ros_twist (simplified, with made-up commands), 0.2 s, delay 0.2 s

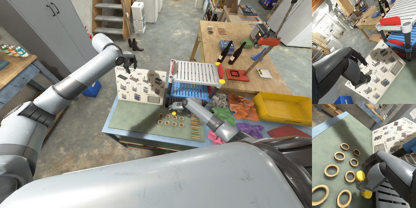R 486 -232 58, 0 0 -100, 54 84 0, 50, tips 17 13 124, 27 80 125, 6 80 125, -13 40 66. L 652 49 413, 2 1 -100, -80 60 -1, 19, tips 17 -22 124, 26 -71 125, 6 -44 75, -13 -40 66. Base. Head -10 59. Camera 117 -11 856, 51 -9 -86, -17 -99 0

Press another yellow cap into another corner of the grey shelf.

right_twist: {linear: {x: 0.002, y: 0.002, z: -0.028}, angular: {x: 0.00, y: 0.00, z: 0.00}}
right_gripper: {position: 0.037}
right_thumb: {thumb_x: 0.000, thumb_y: 0.011, thumb_z: 0.000}
right_index: {index_x: -0.001, index_y: -0.013, index_z: 0.000}
right_middle: {middle_x: 0.000, middle_y: -0.013, middle_z: 0.000}
right_ring: {ring_x: 0.000, ring_y: 0.000, ring_z: 0.000}
left_twist: {linear: {x: 0.000, y: 0.000, z: 0.000}, angular: {x: 0.00, y: 0.00, z: 0.00}}
left_gripper: {position: 0.019}
left_thumb: {thumb_x: 0.000, thumb_y: 0.000, thumb_z: 0.000}
left_index: {index_x: 0.000, index_y: 0.000, index_z: 0.000}
left_middle: {middle_x: 0.000, middle_y: 0.000, middle_z: 0.000}
left_ring: {ring_x: 0.000, ring_y: 0.000, ring_z: 0.000}
cmd_vel: {linear: {x: 0.000, y: 0.000}, angular: {z: 0.00}}
head: {pan: 0.00, tilt: 0.00}
